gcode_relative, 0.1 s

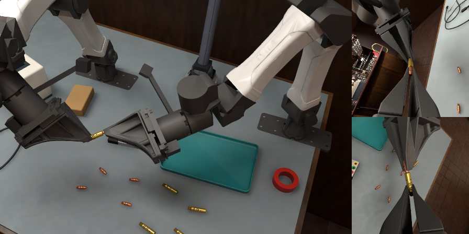R 423 -104 210, 6 62 -78, 68 55 48, 8. L 396 -66 209, 69 -70 -17, -35 -12 -93, 7. Camera 740 208 736, -61 -24 -75, -38 93 1

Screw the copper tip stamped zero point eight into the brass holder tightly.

T1 G91 G1 X0.0 Y0.0 Z0.0 A0.0 B0.0 C0.0 S0.0
T2 G91 G1 X0.0 Y-0.1 Z0.4 A9.2 B-9.0 C-3.0 S0.0
